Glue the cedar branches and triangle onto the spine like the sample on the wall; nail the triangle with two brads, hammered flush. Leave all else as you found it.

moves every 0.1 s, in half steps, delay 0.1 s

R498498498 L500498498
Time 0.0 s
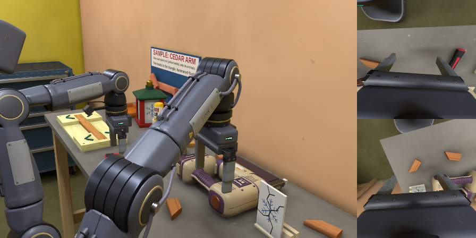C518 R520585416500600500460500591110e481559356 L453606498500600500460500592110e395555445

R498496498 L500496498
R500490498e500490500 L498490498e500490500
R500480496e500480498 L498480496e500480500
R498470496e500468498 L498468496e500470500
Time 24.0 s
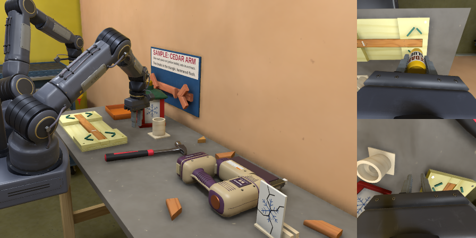C518 R455617595494600503440499420022e447523523 L374592661500600500457500590040e342496600

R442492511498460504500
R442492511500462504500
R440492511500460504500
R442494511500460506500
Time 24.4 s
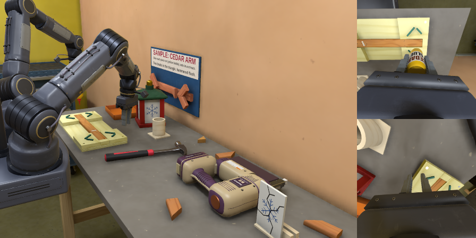C518 R442616598491600499465496406022e445524527 L374592661500600500457500590040e342496600

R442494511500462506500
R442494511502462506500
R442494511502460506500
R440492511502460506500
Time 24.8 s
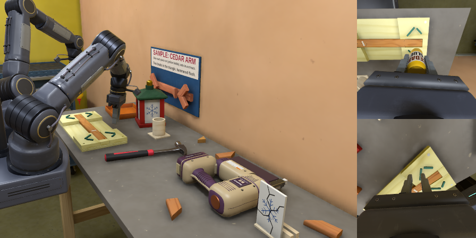C518 R431615600488599496492495400022e442526530 L374592661500600500457500590040e342496600

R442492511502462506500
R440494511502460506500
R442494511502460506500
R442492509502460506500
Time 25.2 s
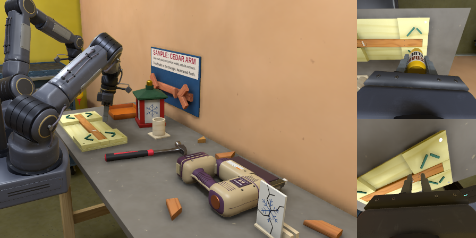C518 R418614603485599493521497402022e438528534 L374592661500600500457500590040e342496600

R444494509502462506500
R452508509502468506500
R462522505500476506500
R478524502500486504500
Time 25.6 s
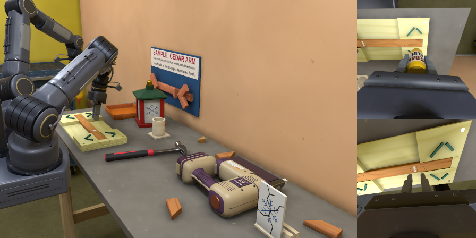C518 R407614606483598490547499411022e434532539 L374592661500600500457500590040e342496600

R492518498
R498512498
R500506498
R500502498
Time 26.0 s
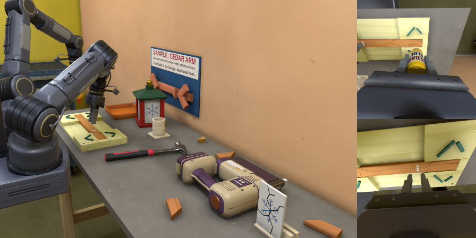C518 R404618606482598489552500415022e433535541 L374592661500600500457500590040e342496600

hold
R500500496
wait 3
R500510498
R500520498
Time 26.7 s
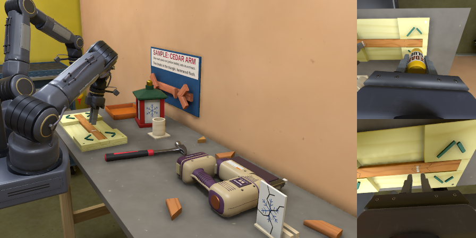C518 R404619606482598489552500414022e433535541 L374592661500600500457500590040e342496600

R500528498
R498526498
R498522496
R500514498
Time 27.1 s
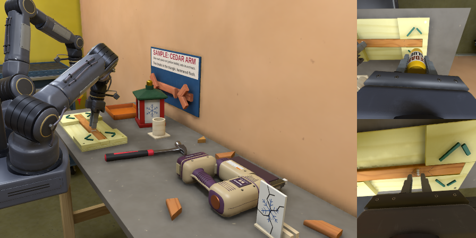C518 R404624606482598489552500415022e433538542 L374592661500600500457500590040e342496600

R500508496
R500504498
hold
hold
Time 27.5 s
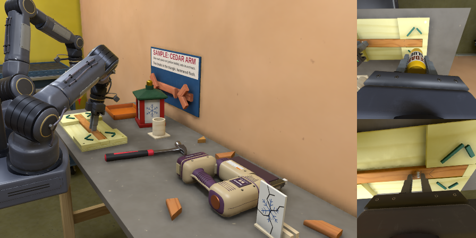C518 R404626606482598489552500414022e434539543 L374592661500600500457500590040e342496600

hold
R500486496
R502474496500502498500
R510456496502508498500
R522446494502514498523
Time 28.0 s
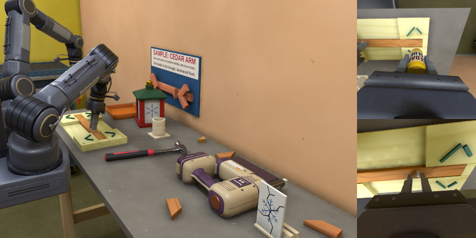C518 R405624606482598489551500414022e433538542 L374592661500600500457500590040e342496600

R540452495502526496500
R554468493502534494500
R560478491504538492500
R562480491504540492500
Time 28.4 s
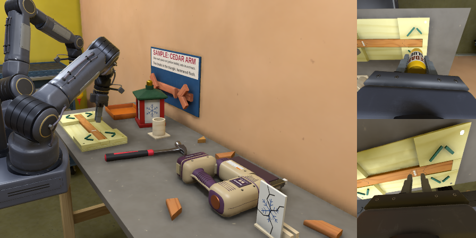C518 R412615606483598493537500407022e436531537 L374592661500600500457500590040e342496600

R564480491504540492500
R562480493504538494500
R564480491504540494500
R560482491504538494500
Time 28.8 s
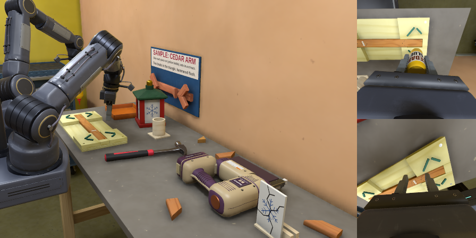C518 R425611605488599500509501400045e440526531 L374592661500600500457500590040e342496600

R562482491504540494500
R564482491504540494500
R562484491504538496500
R562486491506538496500
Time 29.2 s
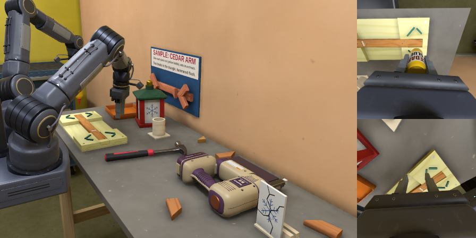C518 R438608603492600506481504402045e442522526 L374592661500600500457500590040e342496600

R562488491506540496500
R564488491506540496500
R562488491508538498500
R562490491508538498500
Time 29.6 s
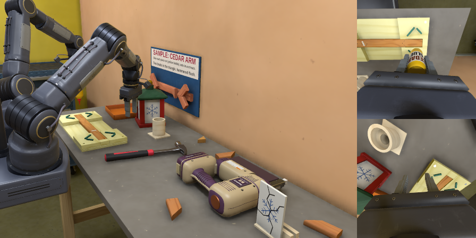C518 R451606602497599511455509411045e444520522 L374592661500600500457500590040e342496600

R562492491508538498500
R562494491508538498500
R562494491510540500500
R562494491510538500500
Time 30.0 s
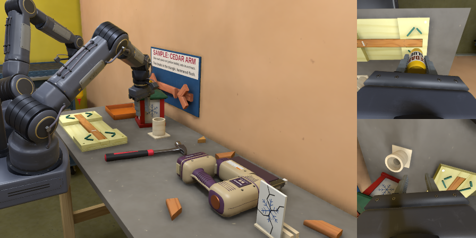C518 R464604601502599517432514428045e447519519 L374592661500600500457500590040e342496600

R562494491510538500500
R562496491510538500500
R564498491512538502500
R562500491512538502500
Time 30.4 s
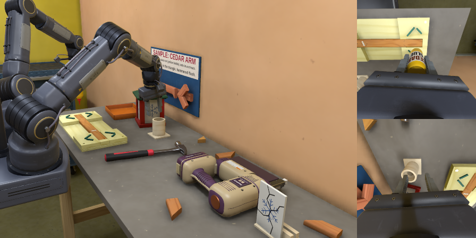C518 R477604600507597523415518450045e449519517 L374592661500600500457500590040e342496600

R562502489512538504500
R560502491512538504500
R562502491512538504500
R562504491512536504500
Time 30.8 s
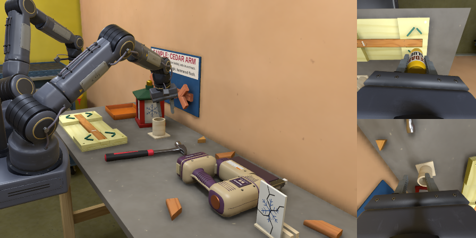C518 R491604598511595528404518477045e452521515 L374592661500600500457500590040e342496600

R562504491514536504500
R562506491516536504500
R562506491516536506500
R562508491516538506500
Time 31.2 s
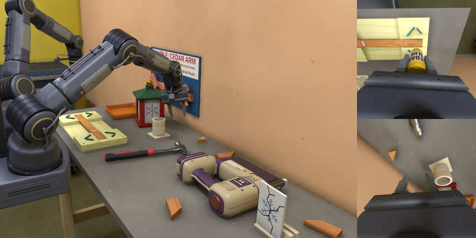C518 R503605597516593533401516504045e455524514 L374592661500600500457500590040e342496600

R562508491514536506500
R560508489514536506500
R562508489516536506500
R560510491516536506500
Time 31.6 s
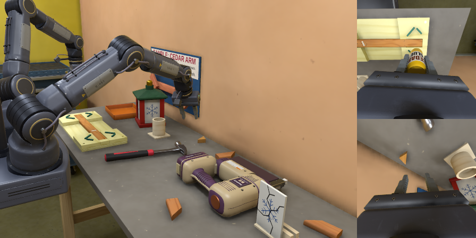C518 R517607596521590538405509531045e459529514 L374592661500600500457500590040e342496600

R560516491514534504500
R548522493512528504500
R528526494508516502500
R510524496
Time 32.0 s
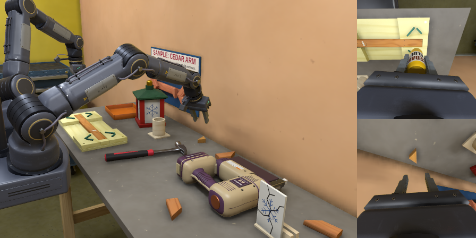C518 R528611595527587541415501553045e463535515 L374592661500600500457500590040e342496600

R498516496
R498504496
hold
hold
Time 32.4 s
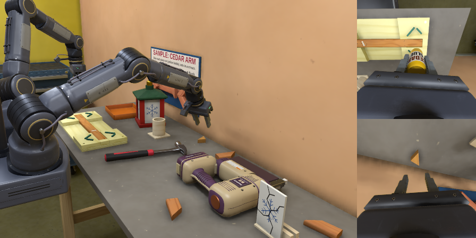C518 R530615594528587542417500555045e463538515 L374592661500600500457500590040e342496600

R500508496
R500520496
R500540494
R500554492
R500560492
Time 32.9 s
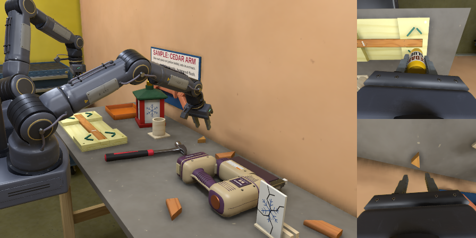C518 R530619594528587542416500555045e464540515 L374592661500600500457500590040e342496600

R500554494
R498542496
R498526498
R498512498
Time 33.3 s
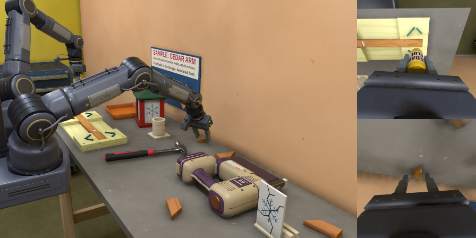C518 R530630593527587542416500555045e466546516 L375592661500600500457500590040e342496600

hold
hold
R498498498500500500477
hold
hold
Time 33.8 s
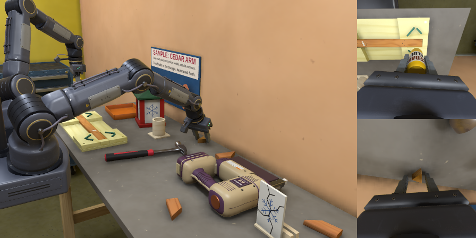C518 R530632593528587541416500555045e466547517 L374592661500600500457500590040e342496600

hold
hold
hold
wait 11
R500488496
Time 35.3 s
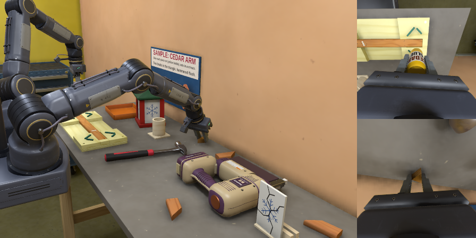C518 R530632593528587541416500555026e466547517 L374592661500600500457500590040e342496600

R498476496
R492456498500496500500
R480446496498490500500
R454454493492480500500
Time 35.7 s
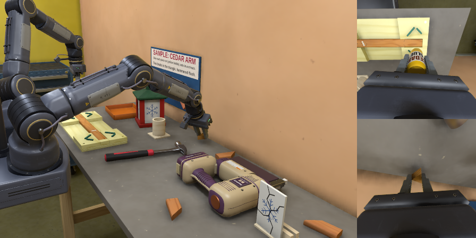C518 R529626593527587542416501553026e466544516 L374592661500600500457500590040e342496600

R426474491488470498500
R412490491486464498500
R412494489484464498500
R412494489484464500500
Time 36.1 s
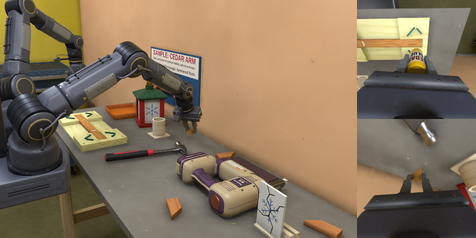C518 R515621592520590539406506534026e462533513 L374592661500600500457500590040e342496600

R412494491484464500500
R414496491486464500500
R414496491486464498500
R416496489486464498500
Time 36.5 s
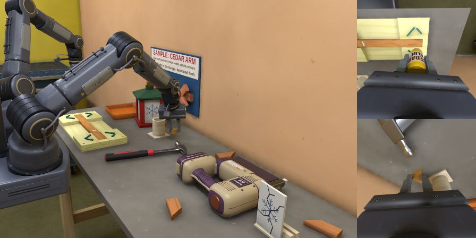C518 R497621590511594533401509508026e458525512 L374592661500600500457500590040e342496600

R418494493486464500500
R420494493488464502500
R422494495488464502500
R422494495490462502500
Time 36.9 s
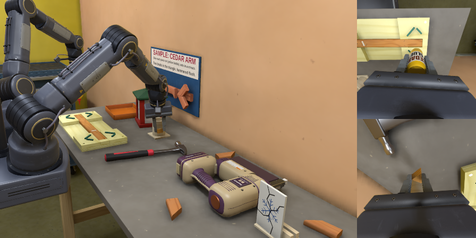C518 R480620589504596526402509481026e454521512 L374592661500600500457500590040e342496600

R426494497490462502500
R428494497492462502500
R428494497492462502500
R430492499492462504500
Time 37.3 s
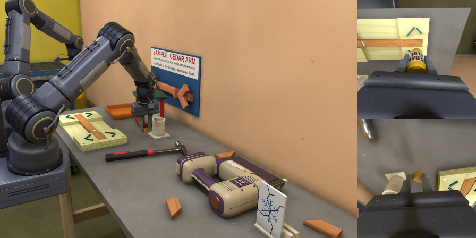C518 R465619589497598520411506455026e452518513 L374592661500600500457500590040e342496600

R432494501492462506500
R434494503494462506500
R438494503494462506500
R438494505494462506500
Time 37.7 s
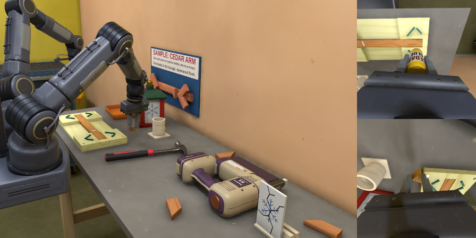C518 R451618589489599513426501433026e450519515 L374592661500600500457500590040e342496600

R440494505496462506500
R442494507498462508500
R444494507498462510500
R446494509496462510500
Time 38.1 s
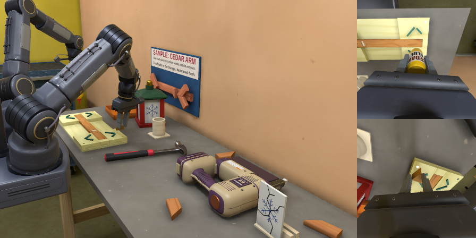C518 R439617591482598505448495415026e449521518 L374592661500600500457500590040e342496600

R448492509498462510500
R448492511500462510500
R452492511500464510500
R454492513500464510500
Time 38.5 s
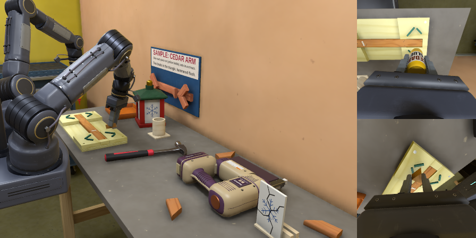C518 R428616594474597498473491404026e449525523 L374592661500600500457500590040e342496600

R454492515502462512500
R458494515502464514500
R460494515502462514500
R462492517504464514500
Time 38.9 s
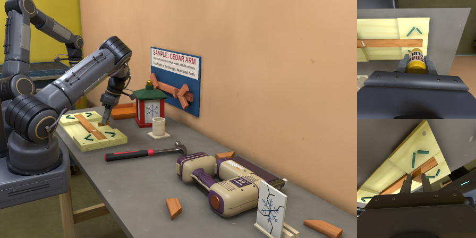C518 R419615597467594491500490401026e447530529 L374592661500600500457500590040e342496600

R462492517504464514500
R462492517504464514500
R462492519504464516500
R464492519504464516500
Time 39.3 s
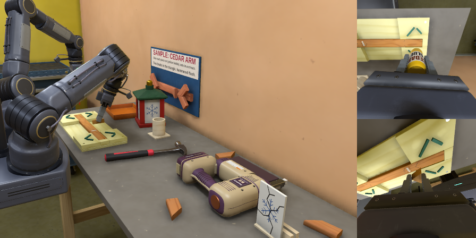C518 R412613601462591483526494404026e444537535 L374592661500600500457500590040e342496600

R466496517502466514500
R468508514502470512500
R474522510502476510500
R486524504502486506500
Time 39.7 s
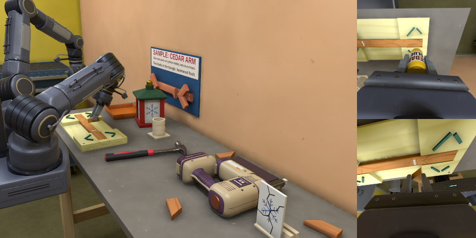C518 R405614605457587475548498412026e438545542 L374592661500600500457500590040e342496600

R496518500
R500510498
R500506498
R500504498
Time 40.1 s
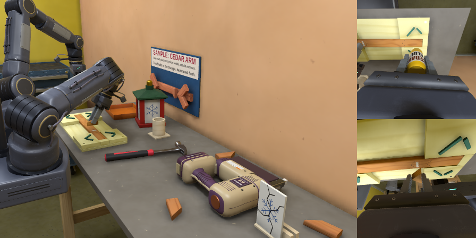C518 R404617606457586474551500414026e436549545 L374592661500600500457500590040e342496600

hold
hold
hold
R502508498
R504520500500498500500
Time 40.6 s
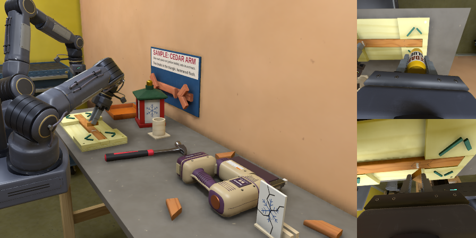C518 R404618606457586474551500414026e436550545 L374592661500600500457500590040e342496600

R506528500
R504526500
R502520500
R500516498
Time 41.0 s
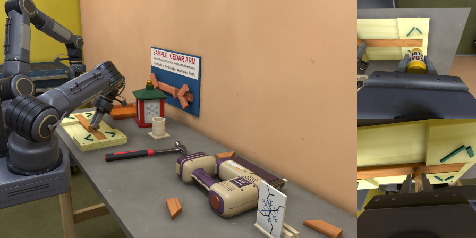C518 R405623607457586473552499415026e436553546 L374592661500600500457500590040e342496600

R500508498
hold
R500506498
hold
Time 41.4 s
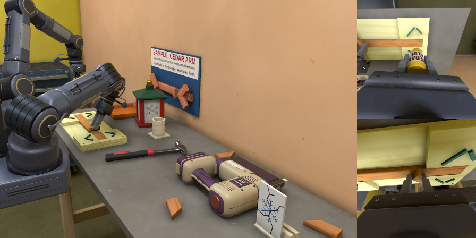C518 R405625607457586473552500415026e436555546 L374592661500600500457500590040e342496600

hold
R500504498502500498513
R500502496
hold
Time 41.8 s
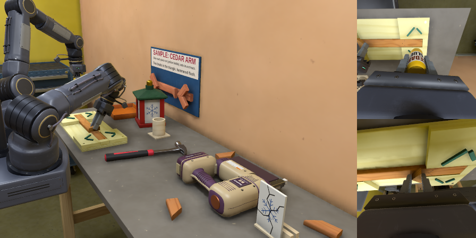C518 R405625607457586473552500415026e436555546 L374592661500600500457500590040e342496600

hold
hold
L500496494
R498498498 L504498486
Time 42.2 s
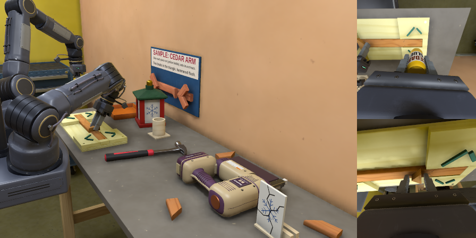C518 R405625607457587474552500415039e436554546 L374592661500600500457500590040e342496600

R498496498 L512500474
R498488498 L525502454
R500474494500502500500 L537502435
R508458484500504498500 L549504417
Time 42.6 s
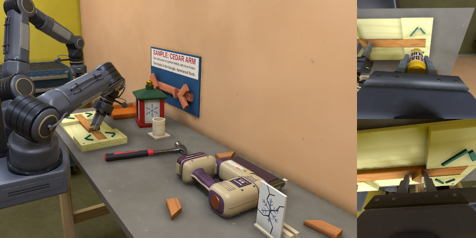C518 R405624607457587474552500415039e436554546 L377592656500600500457500590040e341495598

R518450468498510496517 L555506405
R535462443496520492500 L557506401
R549482419492528486500 L557506401
R559494405492530484500 L557506401
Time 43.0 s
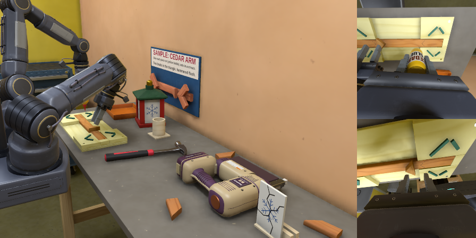C518 R409616601458588476546497411039e442544540 L388594639500600500457500590040e340492593

R559496403492532484500 L555508401
R557494403492532486500 L555508401
R559494401490532484500 L558508399
R559494401490532484500e527450416 L559506401
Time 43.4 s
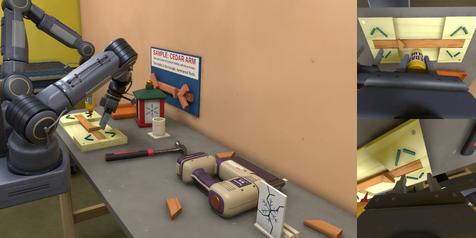C518 R421615582463591480523488403056e453530522 L400596618500600500457500590040e342492592

R559494401492532484500 L557506403
R559494401494534486500 L557508403
R559494403494532486500 L551510409
R561494401494534486500 L539524431e552510511
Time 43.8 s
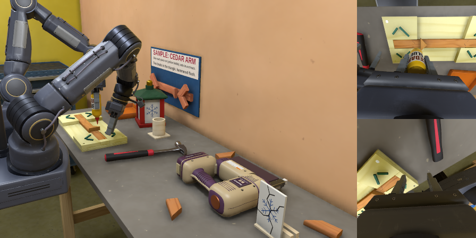C518 R434614562469594483499482402056e458519505 L412598599500600500457500590040e350492593

R559494403494534486500 L523536460e546512515
R559494403494534486500 L508538484
R557496405494534488500 L500526496
R557496405496534488500 L494514504
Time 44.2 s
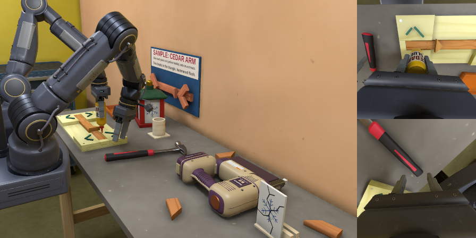C518 R446613542475596487473480406056e456510487 L418604589500600500457500590040e360494595

R559494405496534488500 L492504512
R557494405496534488500 L490498516
R557494405498534488500 L488496516
R559494401498534488500 L488498516
